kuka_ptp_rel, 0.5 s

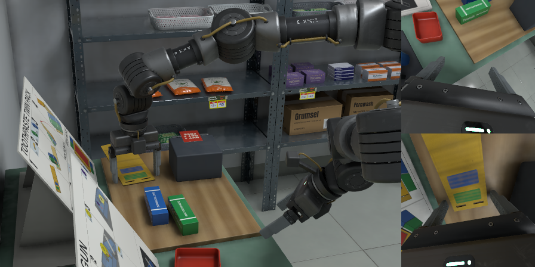R joints 87 28 -130 35 -61 31 14, 643 -478 26, -1 0 -100, -100 -4 1, 98. L joints 87 -6 -115 112 -48 -50 150, 435 -121 72, 47 -47 -74, -71 -71 0, 104. Torso joints 765. Base. Camera 919 712 699, -32 -85 -42, -94 35 2

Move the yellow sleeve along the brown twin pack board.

R: PTP_REL {A1 -0.37, A2 -0.06, A3 0.11, A4 -0.16, A5 0.42, A6 -0.36, A7 0.13}
R: GRIP(80.0)
L: PTP_REL {A1 -0.02, A2 0.01, A3 0.01, A4 -0.17, A5 0.13, A6 0.15, A7 -0.19}
